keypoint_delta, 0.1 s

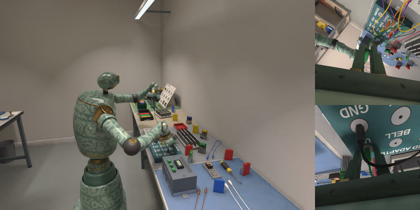R 117 669 1155, 45 89 11, -23 -1 97, 27. L -41 447 1475, -4 66 -75, 89 36 27, 11. Base. Camera 730, 0 28 96, 100 1 0

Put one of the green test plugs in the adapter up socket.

R499498500500501501500501501 L499499500490497497510505503 B500500500
